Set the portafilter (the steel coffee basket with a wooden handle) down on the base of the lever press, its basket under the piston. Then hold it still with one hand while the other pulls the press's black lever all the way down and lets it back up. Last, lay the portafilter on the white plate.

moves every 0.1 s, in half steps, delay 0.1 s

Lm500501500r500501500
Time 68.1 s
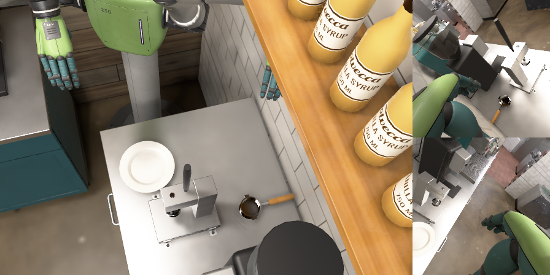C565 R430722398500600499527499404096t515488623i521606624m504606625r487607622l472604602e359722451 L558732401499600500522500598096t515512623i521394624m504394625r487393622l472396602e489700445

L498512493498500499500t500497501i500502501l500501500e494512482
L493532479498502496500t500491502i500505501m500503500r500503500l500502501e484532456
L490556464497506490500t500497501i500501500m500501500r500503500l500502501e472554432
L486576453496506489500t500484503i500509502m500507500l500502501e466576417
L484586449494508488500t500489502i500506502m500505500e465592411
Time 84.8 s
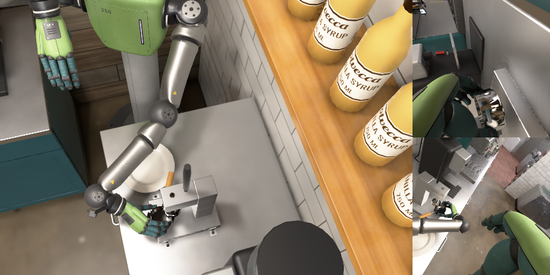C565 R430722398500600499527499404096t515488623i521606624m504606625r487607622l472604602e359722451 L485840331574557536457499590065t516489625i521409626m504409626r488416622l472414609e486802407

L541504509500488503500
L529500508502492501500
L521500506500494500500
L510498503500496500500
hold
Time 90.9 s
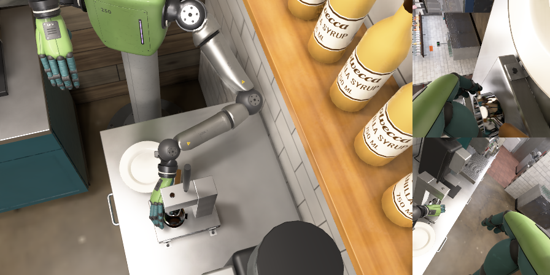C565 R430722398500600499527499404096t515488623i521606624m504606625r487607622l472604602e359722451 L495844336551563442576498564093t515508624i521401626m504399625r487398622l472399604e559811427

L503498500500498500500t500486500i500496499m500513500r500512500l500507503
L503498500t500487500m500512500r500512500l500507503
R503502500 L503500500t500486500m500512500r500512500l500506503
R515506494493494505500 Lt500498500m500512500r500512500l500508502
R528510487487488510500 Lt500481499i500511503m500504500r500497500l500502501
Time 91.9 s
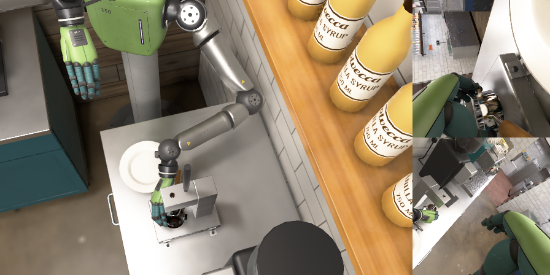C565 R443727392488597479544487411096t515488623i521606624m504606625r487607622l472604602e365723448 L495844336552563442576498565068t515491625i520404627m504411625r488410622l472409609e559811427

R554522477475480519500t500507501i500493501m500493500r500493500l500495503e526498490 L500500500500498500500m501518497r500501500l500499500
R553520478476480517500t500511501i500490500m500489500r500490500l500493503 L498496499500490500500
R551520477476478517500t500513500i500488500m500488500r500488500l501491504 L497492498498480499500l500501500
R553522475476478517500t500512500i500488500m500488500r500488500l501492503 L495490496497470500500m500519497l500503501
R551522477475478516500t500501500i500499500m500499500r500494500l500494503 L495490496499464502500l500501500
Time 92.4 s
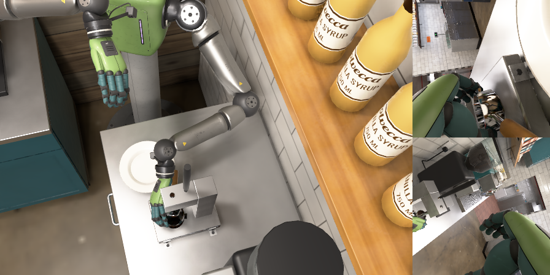C565 R456732384478587455563477426074t515503625i521591625m504592625r488592622l472595607e373723444 L495843336558563448569497573067t516490625i521405627m505410625r488411622l472410609e557812425

R551520477474478517500t500513500i500492500m500495500r500494500l500494502 L494494498500462500500i500516501m499522497l500498499
R550522476476478517500t500503500i500498500m500498500r500498500 L494496495501462498500
R551522477476478517500i500496500m500495500r500497500e526506490 L494498495500462500500
R550522476476478517500t500509499i500494500m500496500r500499500l500499500 L494498495498462499500
R549522477475478519500t500499500i500499500m500498500 L495498496498462499500e443500473
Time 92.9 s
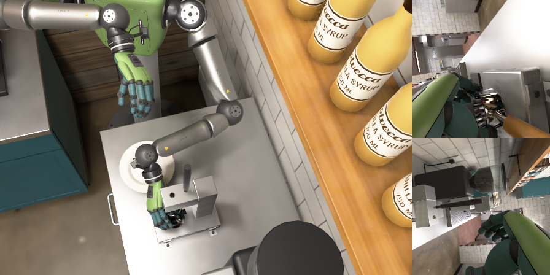C565 R470737377477570432580475446060t515510625i521585626m504586625r488585622l473587609e380725440 L495843335572563471539498592065t517488624i519407627m505408625r488411622l472409608e543817419

R550522476476478517500i500501500 L497498495500462500500
R550522476476478517500 L498496493500462500500t500456487i502517502
R550522476476478517500 L497498495501462498500
R548522474474478517500 L497498495501462498500
R548522474475480516500e526514490 L497498495500462500500
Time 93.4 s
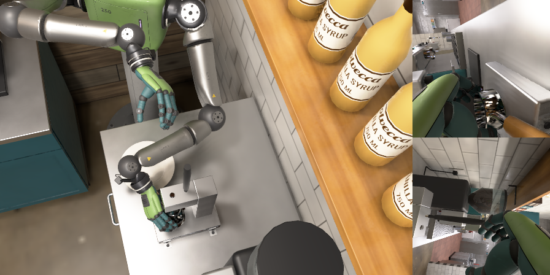C565 R484742369482549415593480469060t515510625i521584626m504585625r488585622l472587609e387729436 L494842335578563498504498600066t517488624i520407628m505408625r488411622l472409608e527817413

R550524476476480517500 L499498494500462500500
R550522476476478517500 L499498494500464500500
R548522474475478519500 L501498496500462500500
R547522473476478517500 L502498494500462500500
R546522470478480515500 L502498494500466500500
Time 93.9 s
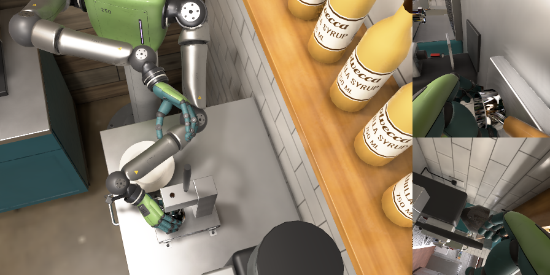C565 R498747362493526404599492491060t515510625i521584626m504585625r488585622l472587609e395734433 L494842335573563525469498595066t516488624i520407628m505408625r488411622l472409608e511814409

R539518464482482514500 L501500496500472500500
R524514457488488508500 L500498497500484500500
R509510453495494503500e517534485
R502506468 Lt500456487i502517501m499523497
hold
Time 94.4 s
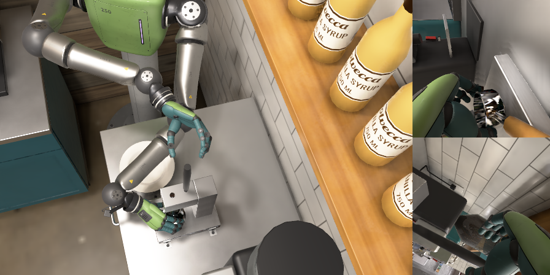C565 R505751351502514401600500502060t515509625i521584626m504585625r488585622l472587609e401741430 L494842335568563537453498588066t516488624i520407628m505408625r488411622l472409608e501809407

hold
hold
R500502484t500502500i500498500m500497500r500497500l500498500 L495500503500496500500
R502504468t500508500i500496500m500498500r500494500l500494500 L492502507500492500500t499466492i501512501m499518498l500501501
R501506460t500501500i500498500m500498500r500498500l500499500 L491504505502494501500t499488499i501504501m500506500l500500501
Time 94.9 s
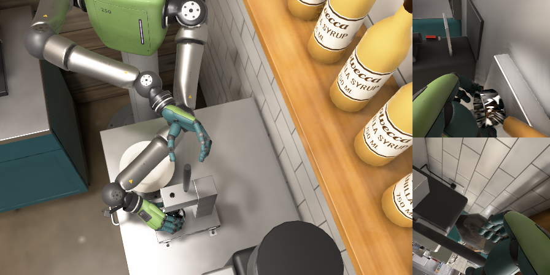C565 R505751348503514401600500503058t515510625i521584626m504583625r488584622l473586609e402742429 L494843335567563538451499587065t516487624i521407627m505408625r488411622l472409608e501809407

R501508457t500504500i500495500m500495500r500495500l500496500e519520495 L495504503t500501500i500500501m500500501r500499500l500499500
R501508457t500503500i500495500r500496500l500496500 Lt500501500i501499500m500499500r500498500l500499499
R500506464m500495500l500496500 L499504502t501501500i501499500m500498500r500497500l500498499
R501502480t500508499i500496499l500498500 Lt500501500i501498500m500498500r500497500l500498499
R499500494t501520496i500489498m500494499 Lt501504499i501495499m500495500r500494500l500495498
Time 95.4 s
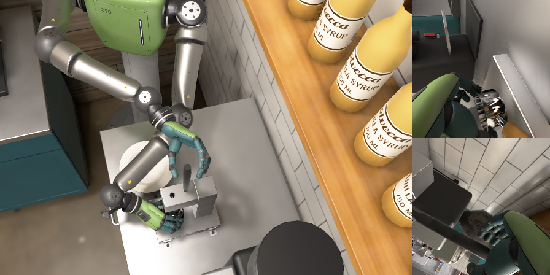C565 R506753338502514401600500503046t515516625i521577626m504577625r488577622l472579610e408746428 L493843336566563540450498586071t515492624i520405627m505406625r488409622l473408608e499808407

R498500499t500499500i500499500m500499500 L499504502t500510499i501491498m499495500r500494500l499494497
Rt500494501i500503501 Lt500512500i501489497m499497500r500497500l499495498
Lt499507500i501489496m499501499r500501500l499498499
Lt500501501i501494498m499503500
Lt500498500i500499500m500504500l500501500
